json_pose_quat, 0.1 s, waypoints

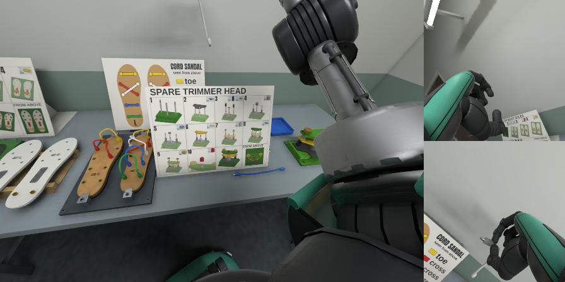R 657 -270 501, 26 -25 -93, 92 -22 32, 0, tips 17 38 106, 20 53 108, 7 45 63, -11 44 55, -22 42 51. L 478 231 585, 75 1 -66, -66 0 -75, 15, tips 17 -25 107, 17 -68 108, 7 -43 75, -10 -40 66, -21 -39 60. Base. Head -30 38. Camera 128 -45 455, 60 -40 -70, -50 -86 6
{"right": {"position": [0.657, -0.270, 0.501], "rotation": [0.183, 0.780, 0.598, 0.028], "gripper": 0.000, "thumb": [0.017, 0.038, 0.106], "index": [0.020, 0.053, 0.108], "middle": [0.007, 0.045, 0.063], "ring": [-0.011, 0.044, 0.055], "little": [-0.022, 0.042, 0.051]}, "left": {"position": [0.478, 0.231, 0.585], "rotation": [0.294, -0.644, 0.643, -0.291], "gripper": 0.015, "thumb": [0.017, -0.025, 0.107], "index": [0.017, -0.068, 0.108], "middle": [0.007, -0.043, 0.075], "ring": [-0.010, -0.040, 0.066], "little": [-0.021, -0.039, 0.060]}, "base": [0.000, 0.000, 0.000], "head": [-0.531, 0.669]}

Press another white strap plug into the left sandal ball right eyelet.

{"right": {"position": [0.654, -0.269, 0.502], "rotation": [0.183, 0.781, 0.597, 0.028], "thumb": [0.018, 0.047, 0.101], "index": [0.020, 0.044, 0.103], "ring": [-0.010, 0.044, 0.055]}, "left": {"position": [0.476, 0.232, 0.586], "rotation": [0.296, -0.642, 0.645, -0.291]}, "base": [-0.033, 0.043, 0.100], "head": [-0.527, 0.664]}
